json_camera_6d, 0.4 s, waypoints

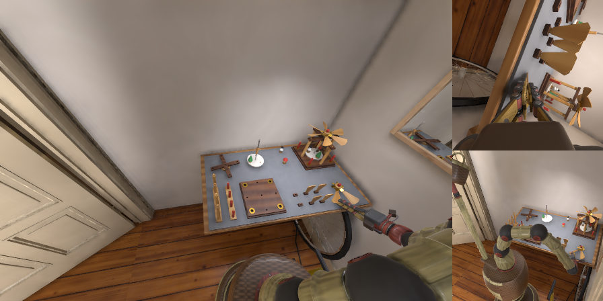R 631 282 818, -30 -25 92, -47 -80 -36, 2. Base. Camera 829, 0 -69 -72
{"arm": {"position": [0.631, 0.282, 0.818], "rotation": [-0.830, 0.544, -0.121, -0.473, -0.803, -0.364], "gripper": 0.002}, "base": [0.000, 0.000, 0.000]}

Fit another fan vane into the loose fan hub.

{"arm": {"position": [0.634, 0.278, 0.822], "rotation": [-0.831, 0.543, -0.120, -0.473, -0.803, -0.364], "gripper": 0.000}, "base": [0.000, 0.000, 0.000]}
